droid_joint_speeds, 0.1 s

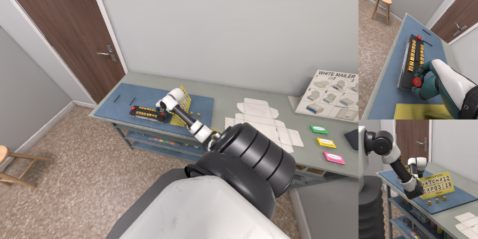R joints 9 27 98 32 -71 -8, 489 -354 919, -1 0 -100, 98 20 -1, 26, tips 14 26 124, 23 66 125, 7 67 125, -10 42 56, -22 42 51. Torso joints 453. Base. Head -46 53. Camera 42 -59 1548, 42 -43 -80, -72 -70 0

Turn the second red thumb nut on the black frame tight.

[0.49, 0.18, -0.63, 1.18, -0.63, -2.08, 0.73, 0.000, 0.000, 0.000, 0.000, 0.000, 0.000, 0.000, 0.000, 0.000, 0.000, 0.000, 0.000, 0.000, 0.000, 0.000, 0.000, 0.000, 0.000, 0.00, 0.00, 0.00]
